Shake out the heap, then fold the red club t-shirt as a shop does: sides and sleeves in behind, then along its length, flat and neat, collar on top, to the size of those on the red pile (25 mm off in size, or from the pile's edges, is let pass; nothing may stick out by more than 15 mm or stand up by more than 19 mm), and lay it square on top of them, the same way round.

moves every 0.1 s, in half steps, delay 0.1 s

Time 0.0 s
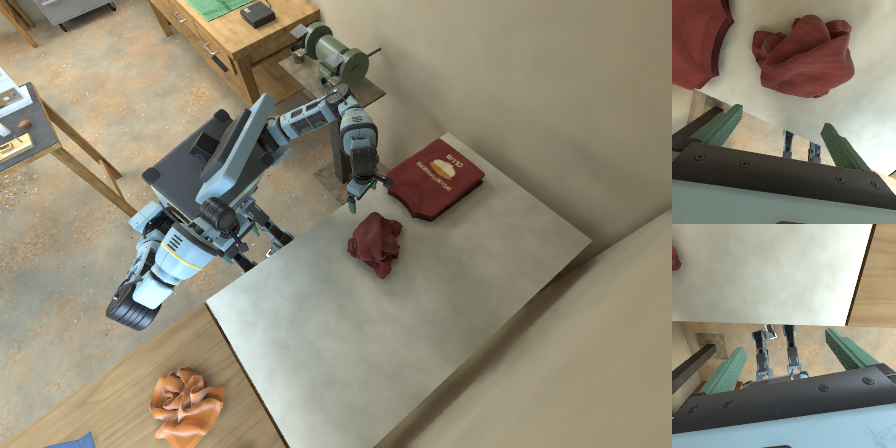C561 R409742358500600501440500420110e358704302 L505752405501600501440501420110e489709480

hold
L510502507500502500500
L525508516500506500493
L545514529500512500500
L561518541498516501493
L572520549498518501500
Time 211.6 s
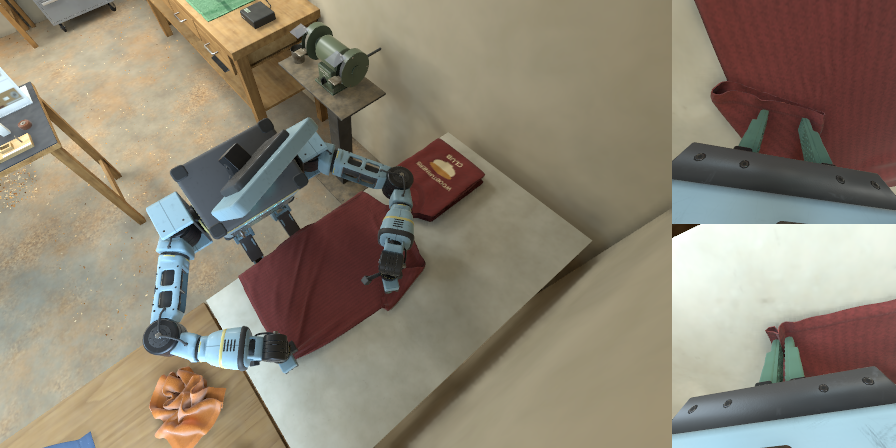C561 R439808284500600500446500584005e362742289 L525807346500600500486500599044e536753423

hold
R500500500
L502500499
hold
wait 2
L500500500
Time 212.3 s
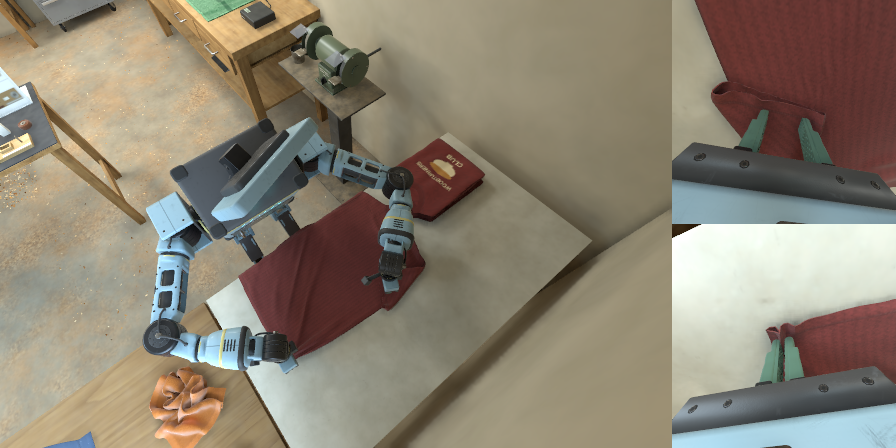C561 R439808284500600500446500584005e362742289 L525807346500600500486500599044e536753423

L500500500500500500493
hold
hold
hold
L500500500500500500493
hold
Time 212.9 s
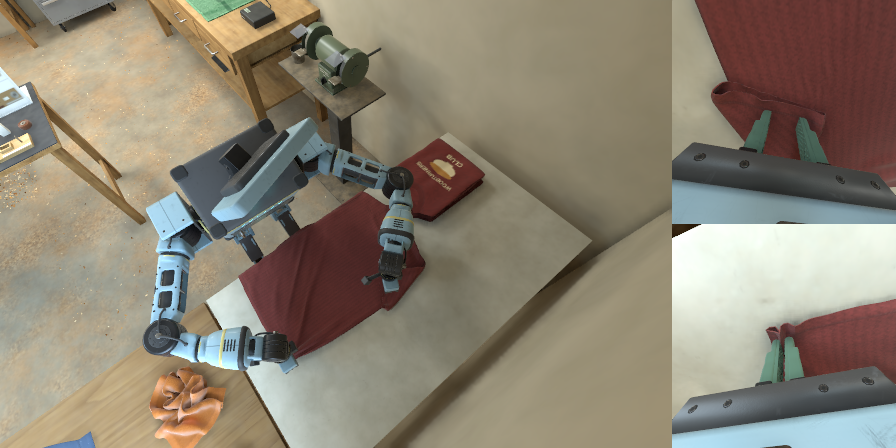C561 R439808284500600500446500584005e362742289 L525807346500600500486500599030e536753423

hold
hold
L500500500500500500493
hold
L500500500500500500492
hold
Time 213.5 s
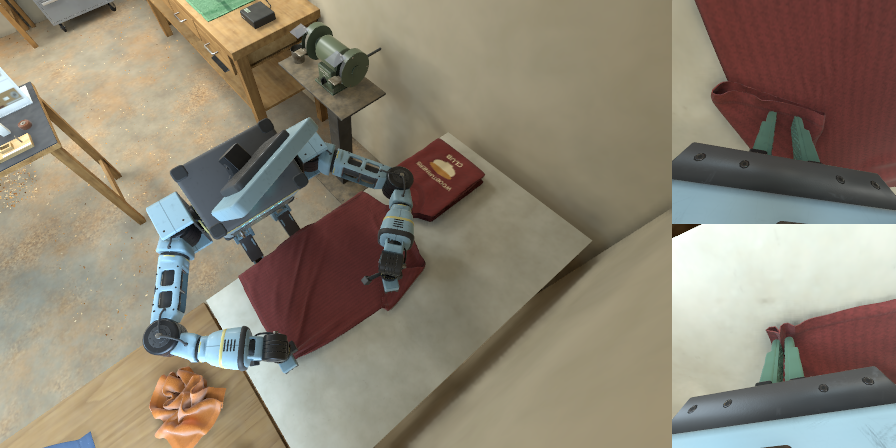C561 R439808284500600500446500584005e362742289 L525807346500600500486500599015e536753423

L500500500500500500494
hold
L500502500500500500493
hold
L500500500
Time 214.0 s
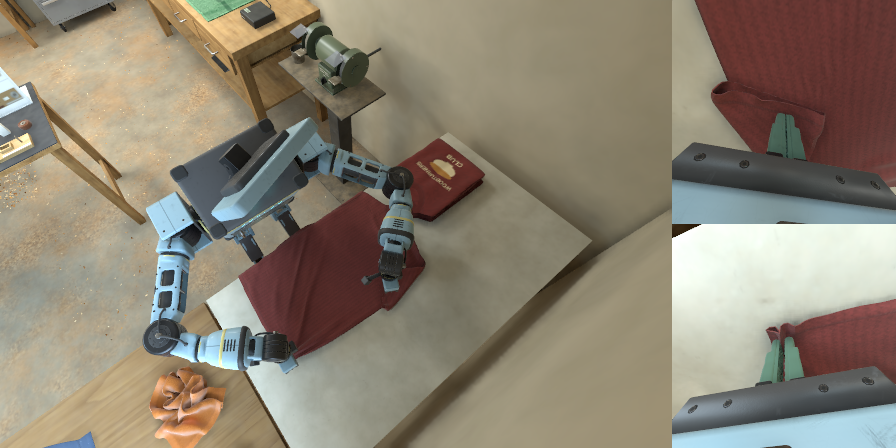C561 R439808284500600500446500584005e362742289 L525807346500600500486500599000e536753423

hold
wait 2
R500502500500500500504
hold
R500502500500500500495
hold
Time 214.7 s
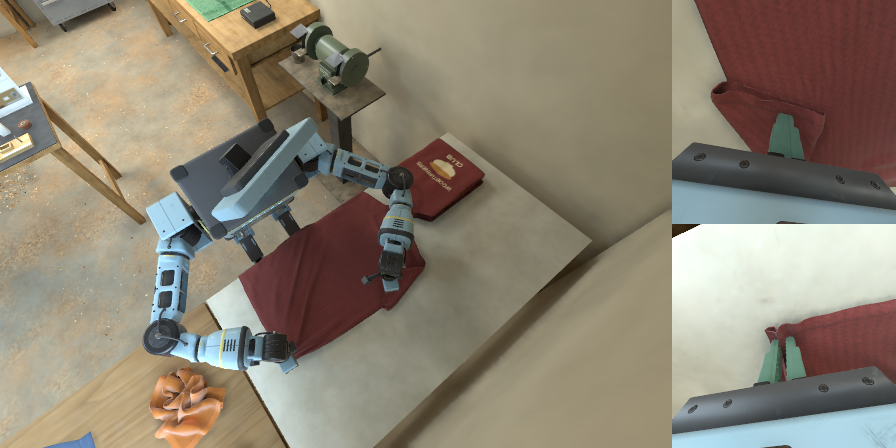C561 R439808284500600500446500584004e362742289 L525807346500600500486500599000e536753423

hold
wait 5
L500494500497500500510
L500488503497502500537
L498482511496502501500
L498480517494500499532
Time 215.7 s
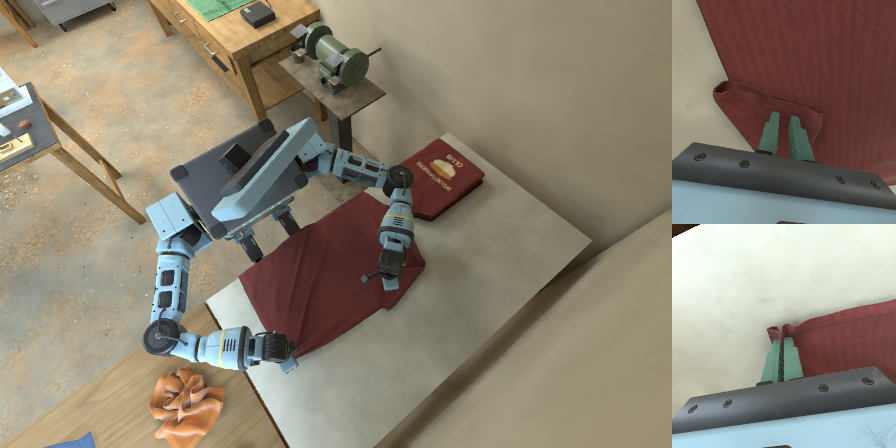C561 R439808284500600500446500584004e362742289 L524804348500600497486503599036e537752425

L497486522
L495496526498500501510
L495508524
L498514517
L499516508
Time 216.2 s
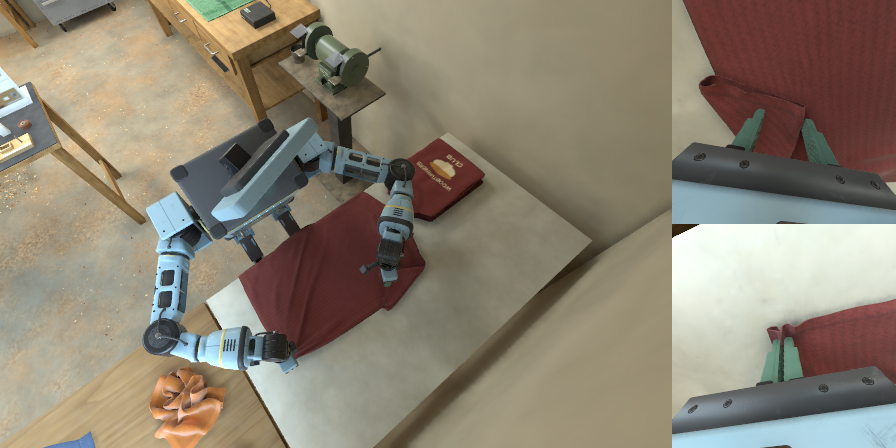C561 R439808284500600500446500584004e362742289 L524805353500600496486504599054e538752431

L500516503
L500510500
hold
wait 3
L500502500
hold
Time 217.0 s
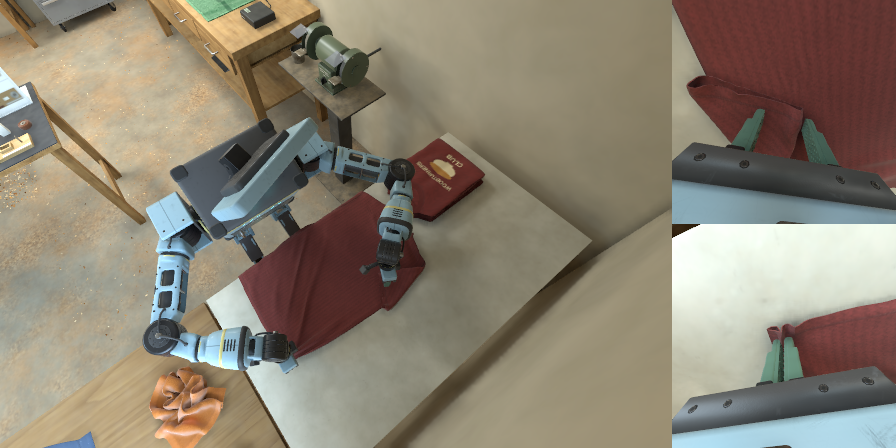C561 R439808284500600500446500584004e362742289 L523807354500600496486504599054e538753432

L500502500
L502502499
L502504499
hold
hold
L500502500
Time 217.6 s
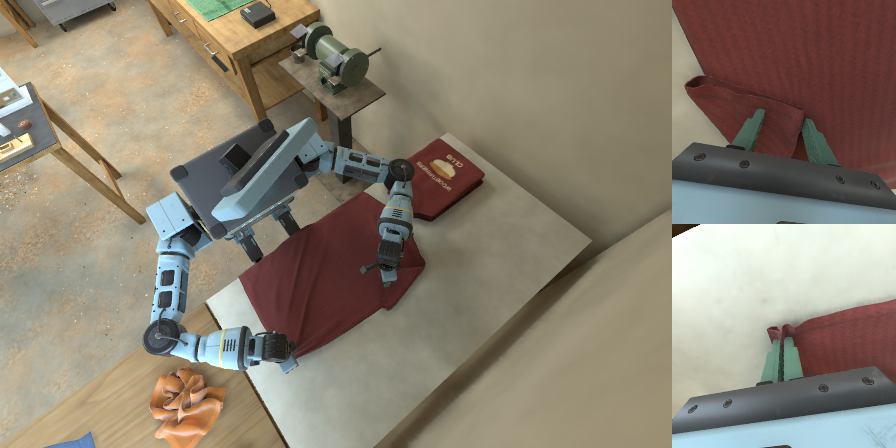C561 R439808284500600500446500584004e362742289 L524807354500600496486504599054e538753432

hold
L500504500
L500502500500500500490
L499502498
L499502498
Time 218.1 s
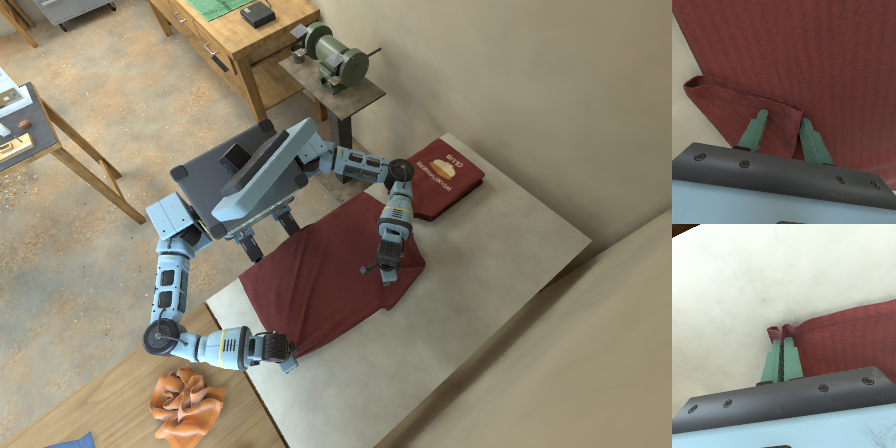C561 R439808284500600500446500584004e362742289 L524808354500600496486504599044e538754432

hold
L500502500500500500490
L500504500500500500490
hold
hold
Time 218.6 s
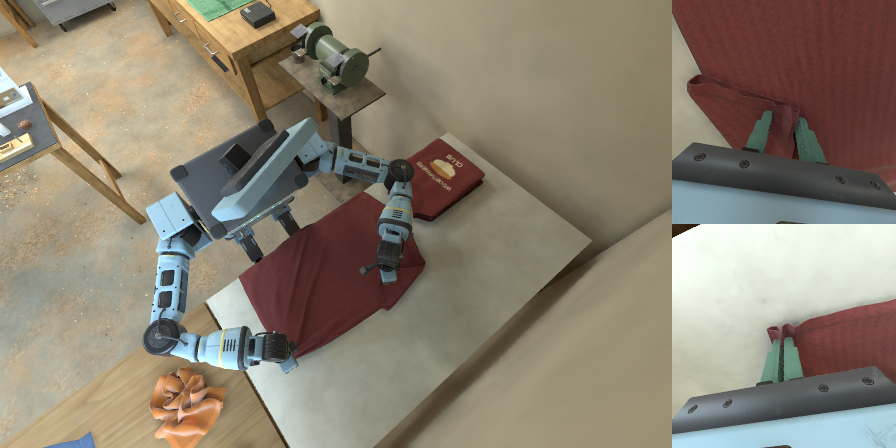C561 R439808284500600500446500584004e362742289 L523809353500600496486504599034e538754432

L500502500500500500490
L500502500500500500490
L500502500502500499503
hold
L500504500500500500490
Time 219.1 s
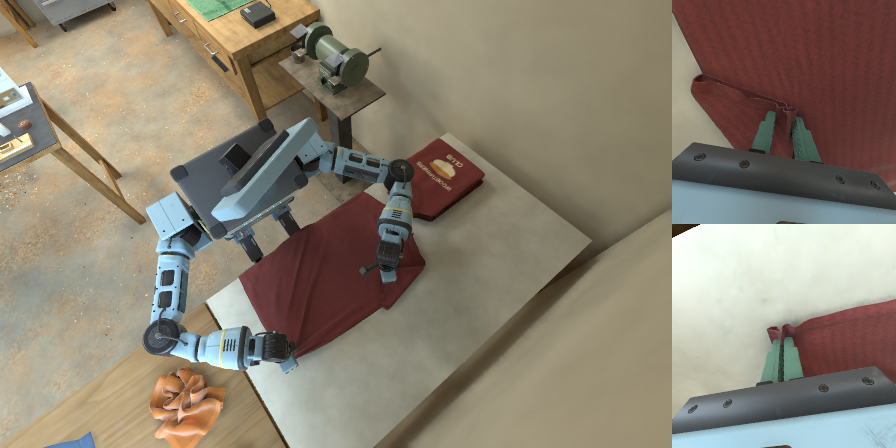C561 R439808284500600500446500584004e362742289 L523809353501600496486504599027e538754431

L500502500500500500490
hold
hold
L500502500500500500492
hold
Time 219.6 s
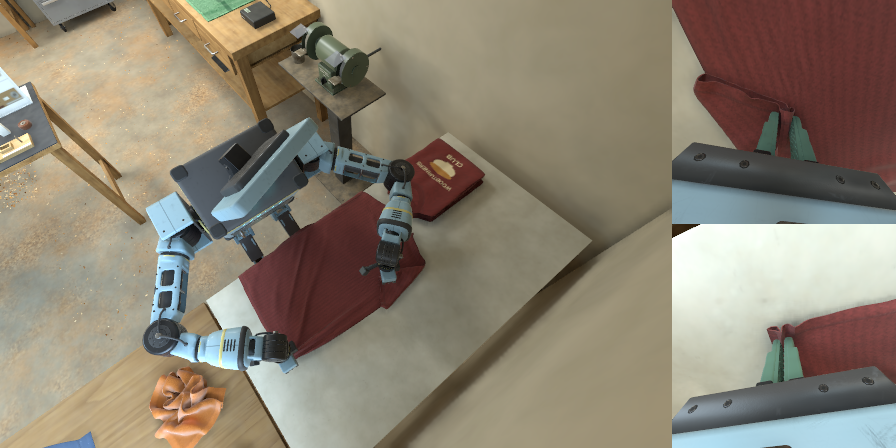C561 R439808284500600500446500584004e362742289 L523809353501600496486504599010e538754432

hold
hold
L501502502500500500495
hold
hold
hold
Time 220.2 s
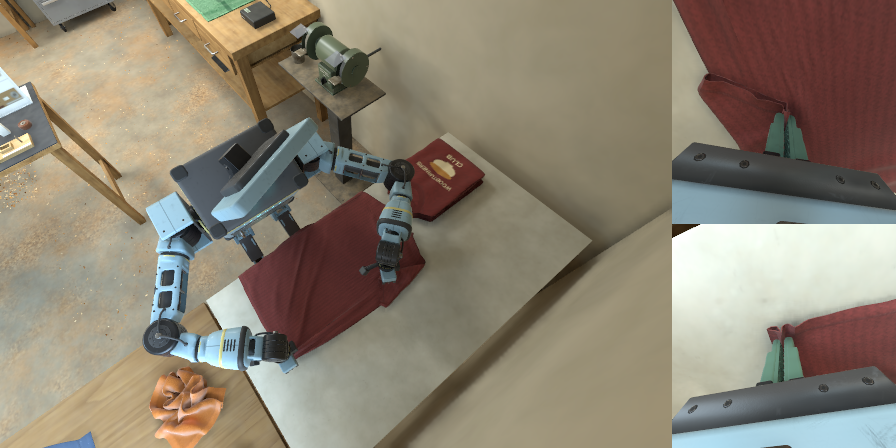C561 R439808284500600500446500584004e362742289 L523809353501600496486504599004e538754432

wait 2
R500500497 L503492498498498501500
R500498497 L506480495497498500500
R500494500 L510464490493496498500
R500492500 L512456486489494498500
R500492500 L517456482486492498500
R502492499 L520460480485490496500
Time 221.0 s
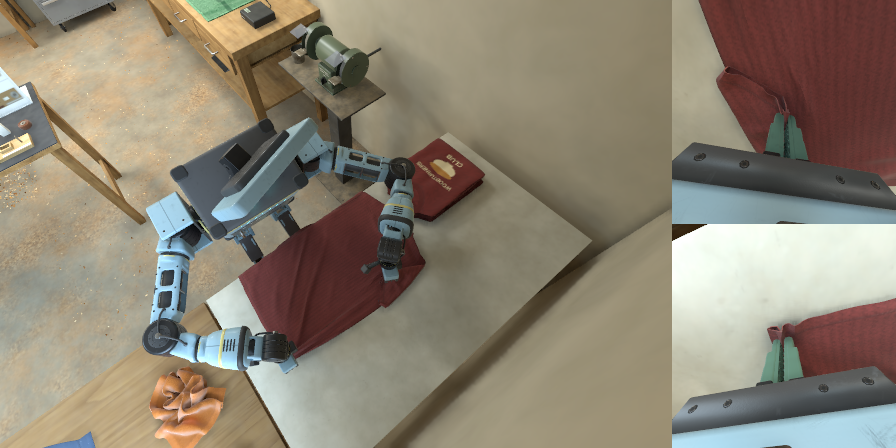C561 R439807284500600500446500584004e362742289 L526801351502599489483511598004e539751433

R502494499497500500500 L522468476484488495500
R500496500 L524474475484486495500
R500496500498500497500 L527478472481484494500
R500494500498500497500 L528480471480484493500
R500496500496500498500 L529484468480486493500
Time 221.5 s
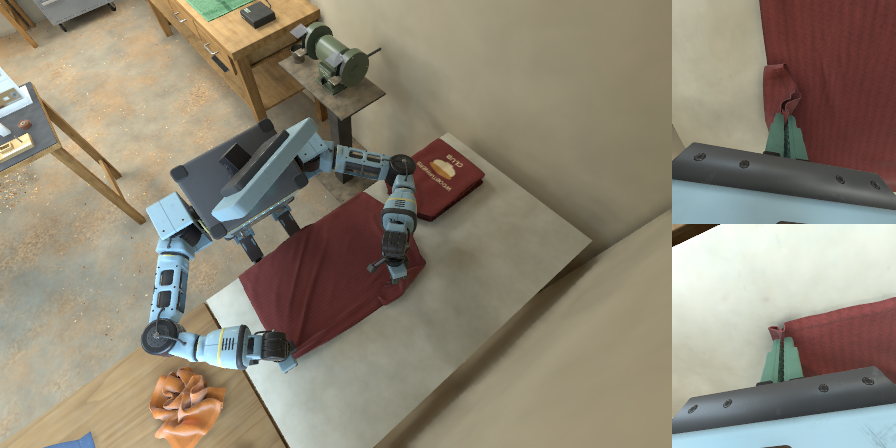C561 R439805284502600498446502584004e361741289 L532793344509596474472527592004e539750434

R500496500 L530486467481486494500
R499498498496500498500 L531492469482486493500
R500498497 L531496469481486492500
R500498500496500498500 L532502466480486490500e499504498
R500496500495500496500 L533508465480486490500
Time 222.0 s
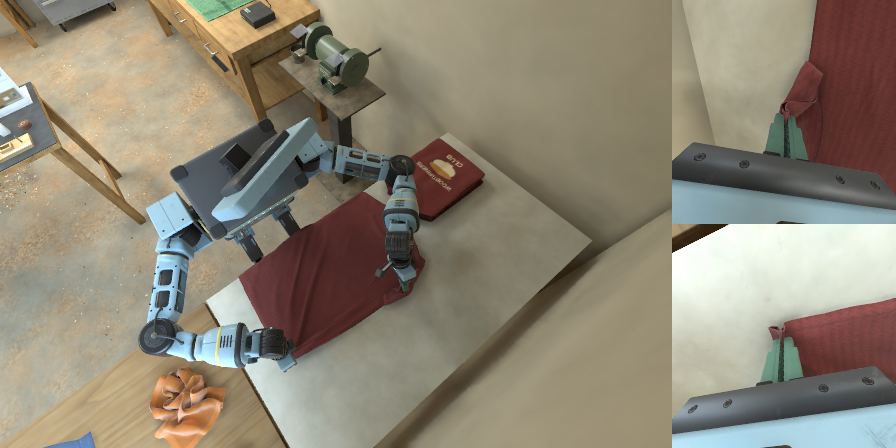C561 R439805283503600495446506584004e360740289 L541790335519589459462545581004e539751434

R500498500495500496500 L535512463482486489500
R500498500495500496500 L535518463482488489500
R500498500495500496500 L535522466482488489500
R502498499495500496500 L533524470483488490500
L525520474487492492500
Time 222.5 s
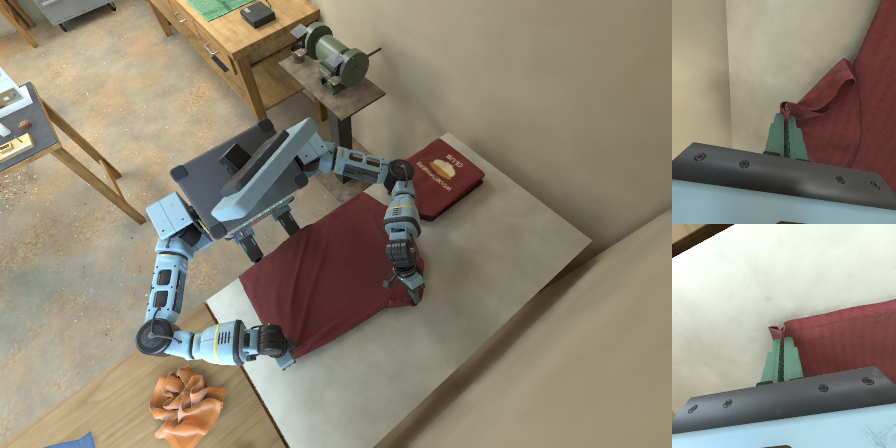C561 R439804283506599490446512583004e358740288 L550795326533579448459561567004e537756431

R500500500499500498500 L518514481491494494500
R500500500499500498500 L510508490
hold
L500498500499500498500
hold
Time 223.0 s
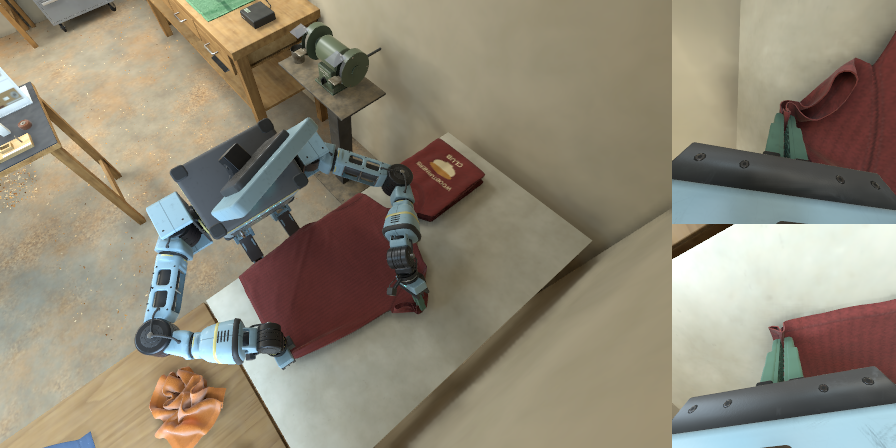C561 R439804284508599489446514583004e358740288 L553798322537575445458566562004e536758430

hold
hold
hold
hold
hold
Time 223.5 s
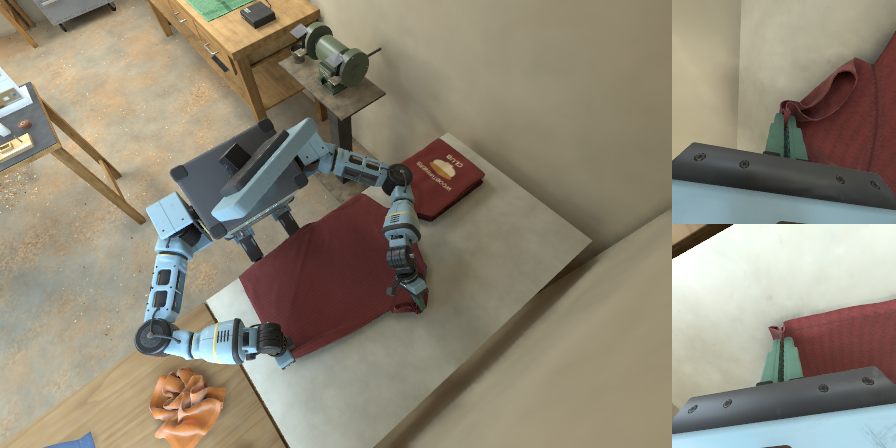C561 R439804284508599489446514583004e358740288 L553798322537575445459567562004e536758430

R504500492496500498500 L507500492497500500500
R512502483495500496500 L514502485495498496500
R519502476492500496500 L518502477492498493500
R526502468490500493500 L523502470488498491500
R527502467487500492500 L526502468486498491500
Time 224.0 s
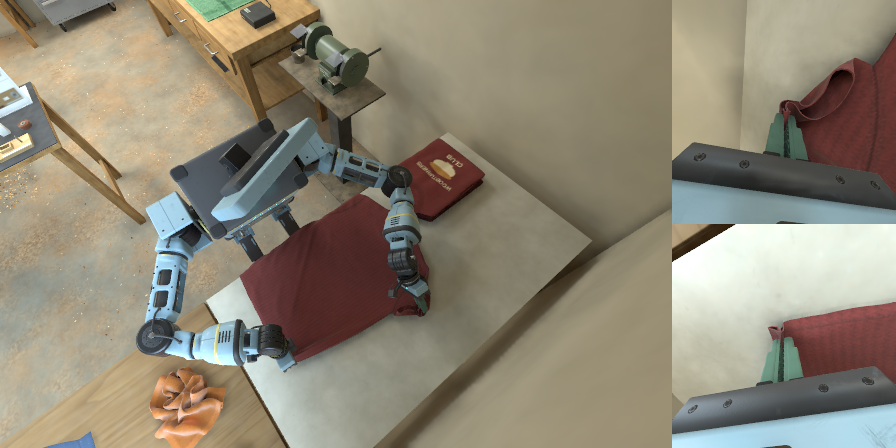C561 R442804279510598484447519582004e360741289 L556798318540571442460570559004e535760427

R526500465487500492500 L524502469486498491500
R528500464488500491500 L525500471487496490500
R529500465488500491500 L526500468487496490500
R526502465487500492500 L525500466488498491500
R526502465487500492500 L526500468490498493500e492502476
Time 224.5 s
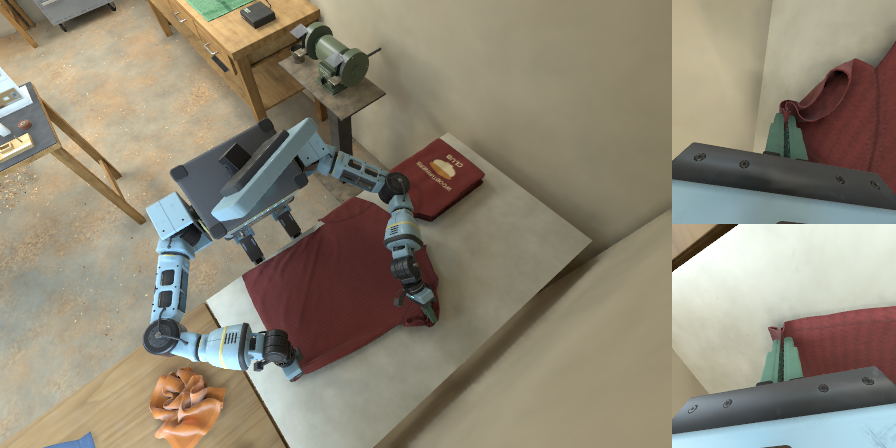C561 R450804270517595473449532580004e364742289 L563798310547560435465580549004e533763422

R526500465490500493500 L524500469490496493500
R526498465490500493500 L524498469490496493500
R526498465490500493500e517498502 L526498468491496492500
R527500467490500493500e520498503 L526498468492496493500
R528498464490500493500 L523498468491496494500
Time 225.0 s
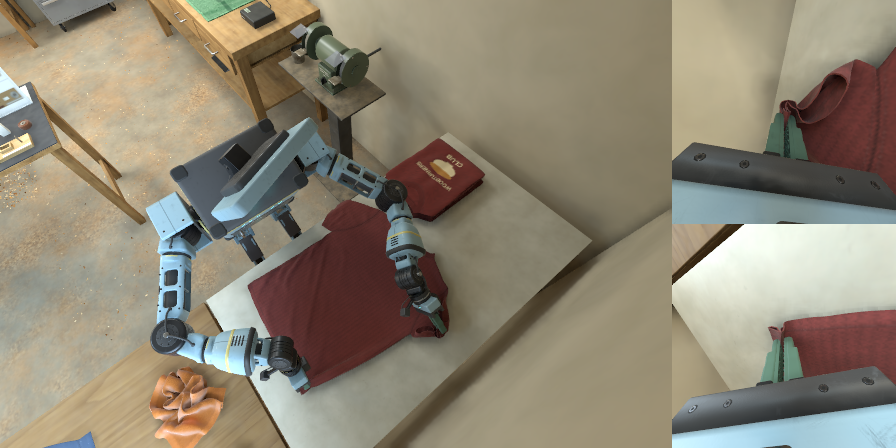C561 R457804260523590464451543576004e368742290 L569798301552551432469586541004e529764414

R525500466491500494500 L524498469491496494500
R520500473491500494500 L521500474492498493500
R516498481494500495500 L514498482495498494500
R508498491 L506500491
hold
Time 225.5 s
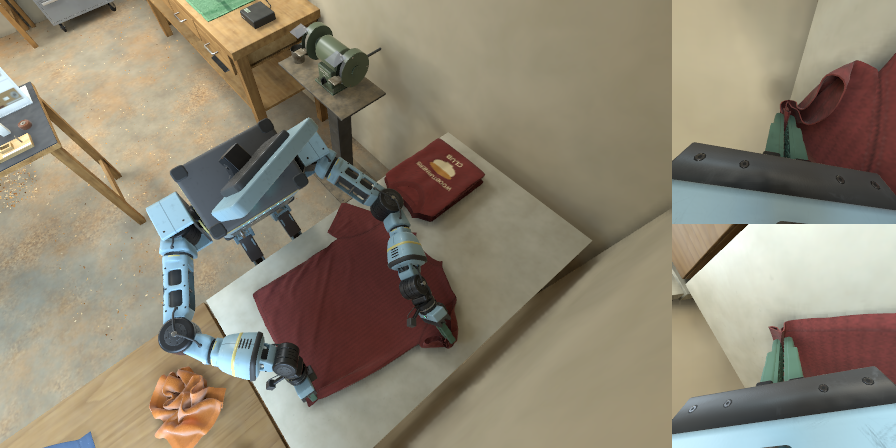C561 R463804253527587458453550573004e372743290 L574798294556544430473590535004e525765407

R500500500
hold
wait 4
R500496500 L498488504501500502500
R498492501 L496474508
R497486502499498498500 L491460514502502503500
